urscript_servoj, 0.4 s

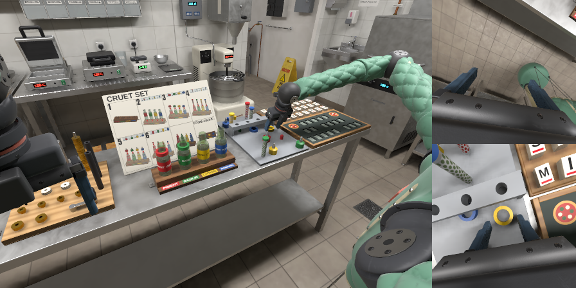R joints 113 53 -112 124 -101 79 -91, 696 -229 887, 33 -10 -94, -29 -96 0, 56. L joints 36 120 -20 115 121 -97 12, 440 647 1144, 0 0 -100, 0 -100 0, 110. Torso joints 495. Base. Camera 142 589 1402, 65 -54 -54, -64 -77 0
servoj([1.9656, 0.9219, -1.9488, 2.1679, -1.7692, 1.3703, -1.5862]) # right
rq_move(126) # right
servoj([0.6292, 2.1025, -0.3444, 2.0013, 2.1046, -1.6865, 0.2074]) # left
rq_move(0) # left
set_torso([0.495])
set_base([0.000, 0.000, 0.0000])

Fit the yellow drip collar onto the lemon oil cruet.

servoj([1.9918, 0.9279, -1.9231, 2.1792, -1.7303, 1.4016, -1.5919]) # right
servoj([0.6280, 2.1021, -0.3433, 2.0010, 2.1046, -1.6867, 0.2078]) # left
set_base([0.000, 0.000, 0.0002])
